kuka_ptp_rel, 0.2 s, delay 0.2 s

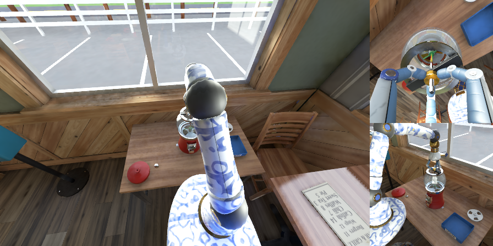R joints -25 30 -29 85 15 69 148, 557 38 365, 0 0 -100, -90 -43 0, 25, tips 0 -20 132, 18 10 132, -18 10 133. Torso joints 581. Base. Head -7 49. Camera 18 142 883, 66 -8 -75, -12 -99 0

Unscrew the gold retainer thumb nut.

PTP_REL {A1 3.11, A2 -0.59, A3 4.61, A4 -0.08, A5 -2.51, A6 -0.30, A7 -20.62}
GRIP(8.8)
SET_thumb({thumb_x 0.0, thumb_y -0.4, thumb_z 1.1})
SET_index({index_x 0.4, index_y 0.9, index_z 1.1})
SET_middle({middle_x -0.7, middle_y 0.5, middle_z 1.1})
